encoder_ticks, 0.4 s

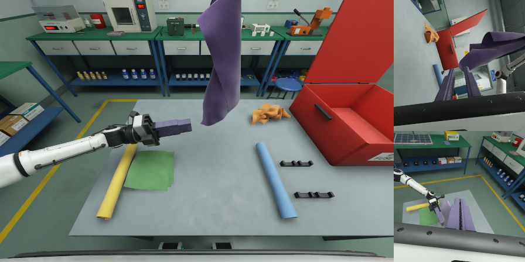R joints 127 42 -87 83 -49 66 -15, 518 -59 1312, 35 74 -57, 91 -42 0, 2. L joints 57 52 -83 94 5 42 -38, 477 31 964, 15 -99 7, -11 6 99, 25. Torso joints 332. Base. Head 0 48. Camera 149 0 1299, 67 0 -74, 0 -100 0
3491,2522,1059,2989,1488,2800,1876,2,2692,2637,1101,3120,2108,2530,1614,25,332,0,0,2048,2047,2595

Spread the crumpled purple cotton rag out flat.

3491,2523,1059,2990,1488,2800,1876,0,2686,2615,1096,3103,2132,2548,1656,25,332,0,0,2048,2046,2595
